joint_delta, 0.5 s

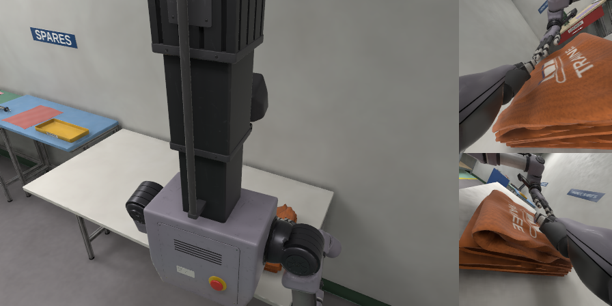R joints -4 10 120 61 -76 -52, 427 -129 858, 20 39 -90, 41 80 44, 30, tips 55 104 74, 30 143 97, 5 155 100, -20 145 98, -44 122 86. L joints 12 -3 107 51 -93 -57, 488 80 877, 12 -34 -93, -28 89 -36, 29, tips 55 -104 75, 30 -143 97, 5 -153 102, -20 -145 98, -44 -122 85. Torso joints 447. Base. Camera -550 -254 1900, 79 31 -53, 37 -93 2

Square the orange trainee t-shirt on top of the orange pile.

R493500499506507493499i500499500m500500500r500500500l500500499 L610452362449451443499t500500500i500501501m500500500r500500500l500501501
